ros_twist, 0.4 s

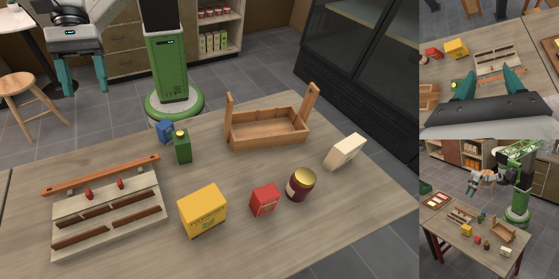R 663 -200 292, 68 0 -74, 5 -100 4, 60. Base. Camera 1107 -31 571, -64 15 -75, 23 97 -1

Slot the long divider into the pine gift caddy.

twist: {linear: {x: 0.054, y: -0.011, z: -0.049}, angular: {x: -0.03, y: 0.45, z: -0.52}}
gripper: {position: 0.020}
cmd_vel: {linear: {x: 0.000, y: 0.000}, angular: {z: 0.000}}
